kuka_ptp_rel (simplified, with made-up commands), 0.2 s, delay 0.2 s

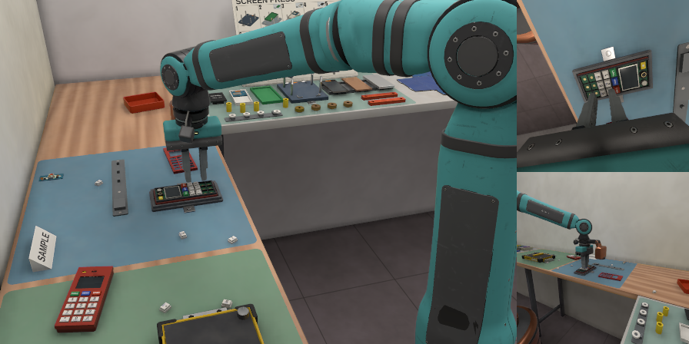R joints 31 0 110 0 70 34, 559 -302 864, 0 0 -100, 91 42 0, 21. Camera 267 543 1372, 16 -86 -49, -98 -18 0

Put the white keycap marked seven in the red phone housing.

PTP_REL {A1 -1.26, A2 -2.71, A3 2.31, A4 0.02, A5 0.35, A6 9.88}
